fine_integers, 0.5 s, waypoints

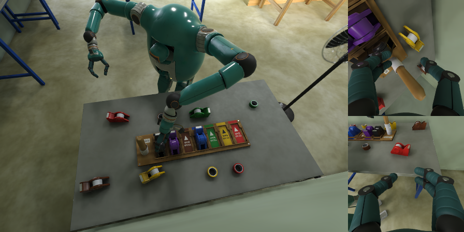R 425 -263 142, 52 69 -50, 79 -61 0, 36, tips 0 -27 145, 12 26 146, -12 27 147. L 591 318 153, 56 5 -83, 81 18 55, 62, tips 0 40 145, 12 -39 146, -12 -39 146. Base. Camera 784 502 879, -43 -26 -87, -55 83 3
42501,-26275,14155,-21494,-10569,-12334,3613,0,-2709,14496,1152,2567,14608,-1151,2661,14657,59104,31780,15285,16871,20571,5650,6180,0,4014,14522,1152,-3882,14649,-1151,-3872,14628,0,0,0

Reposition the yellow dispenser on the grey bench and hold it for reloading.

42497,-26258,14139,-21492,-10569,-12332,3627,0,-2720,14493,1151,2509,14598,-1151,2672,14651,69619,34038,11080,7850,23102,-957,6235,0,4038,14523,1152,-3920,14652,-1152,-3909,14631,-15,1,-1
